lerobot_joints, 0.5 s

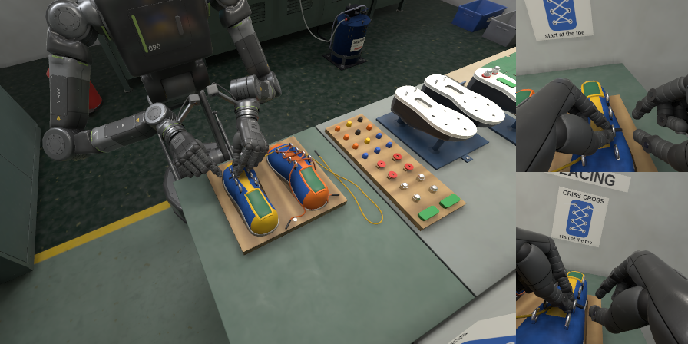R joints 41 30 -61 119 -26 -60 94, 531 -25 100, 66 42 -63, 74 -18 65, 3, tips 15 34 125, 15 60 126, 7 43 74, -10 40 66, -22 39 60. L joints 30 14 -30 114 11 -63 55, 545 23 87, 33 -56 -76, -94 -14 -31, 0, tips 14 -39 125, 16 -54 126, 7 -44 66, -10 -42 58, -21 -41 52. Torso joints 237. Base. Camera 934 -85 604, -56 24 -80, 44 90 -4
{"right_j1.pos": 40.7, "right_j2.pos": 30.3, "right_j3.pos": -61.4, "right_j4.pos": 118.6, "right_j5.pos": -26.3, "right_j6.pos": -60.4, "right_j7.pos": 93.8, "right_grip.pos": 3, "right_thumb_x.pos": 14.9, "right_thumb_y.pos": 33.5, "right_thumb_z.pos": 124.8, "right_index_x.pos": 15.5, "right_index_y.pos": 60.0, "right_index_z.pos": 125.8, "right_middle_x.pos": 6.5, "right_middle_y.pos": 43.2, "right_middle_z.pos": 73.9, "right_ring_x.pos": -9.6, "right_ring_y.pos": 40.3, "right_ring_z.pos": 65.9, "right_little_x.pos": -21.5, "right_little_y.pos": 39.4, "right_little_z.pos": 59.6, "left_j1.pos": 29.9, "left_j2.pos": 13.9, "left_j3.pos": -29.7, "left_j4.pos": 114.0, "left_j5.pos": 11.1, "left_j6.pos": -63.2, "left_j7.pos": 55.3, "left_grip.pos": 0, "left_thumb_x.pos": 14.1, "left_thumb_y.pos": -38.8, "left_thumb_z.pos": 125.1, "left_index_x.pos": 16.2, "left_index_y.pos": -53.8, "left_index_z.pos": 126.2, "left_middle_x.pos": 6.6, "left_middle_y.pos": -43.9, "left_middle_z.pos": 65.7, "left_ring_x.pos": -9.6, "left_ring_y.pos": -41.7, "left_ring_z.pos": 58.0, "left_little_x.pos": -21.4, "left_little_y.pos": -41.2, "left_little_z.pos": 52.4, "t1.pos": 237.4, "forward.pos": 0.0, "left.pos": 0.0, "turn_left.pos": 0.0}

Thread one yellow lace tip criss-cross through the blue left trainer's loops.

{"right_j1.pos": 50.0, "right_j2.pos": 31.7, "right_j3.pos": -58.6, "right_j4.pos": 115.3, "right_j5.pos": 8.1, "right_j6.pos": -60.6, "right_j7.pos": 87.3, "right_grip.pos": 3, "right_thumb_x.pos": 14.9, "right_thumb_y.pos": 33.7, "right_thumb_z.pos": 124.8, "right_index_x.pos": 15.4, "right_index_y.pos": 59.9, "right_index_z.pos": 125.8, "right_middle_x.pos": 6.5, "right_middle_y.pos": 43.2, "right_middle_z.pos": 74.0, "right_ring_x.pos": -9.6, "right_ring_y.pos": 40.3, "right_ring_z.pos": 66.1, "right_little_x.pos": -21.4, "right_little_y.pos": 39.4, "right_little_z.pos": 59.6, "left_j1.pos": 29.4, "left_j2.pos": 14.3, "left_j3.pos": -29.1, "left_j4.pos": 113.9, "left_j5.pos": 12.7, "left_j6.pos": -61.7, "left_j7.pos": 55.3, "left_grip.pos": 0, "left_thumb_x.pos": 15.5, "left_thumb_y.pos": -48.3, "left_thumb_z.pos": 122.3, "left_index_x.pos": 17.5, "left_index_y.pos": -44.1, "left_index_z.pos": 123.2, "left_middle_x.pos": 6.5, "left_middle_y.pos": -43.9, "left_middle_z.pos": 66.1, "left_ring_x.pos": -9.7, "left_ring_y.pos": -41.8, "left_ring_z.pos": 57.7, "left_little_x.pos": -21.1, "left_little_y.pos": -41.3, "left_little_z.pos": 52.3, "t1.pos": 237.7, "forward.pos": 0.0, "left.pos": 0.2, "turn_left.pos": 0.0}
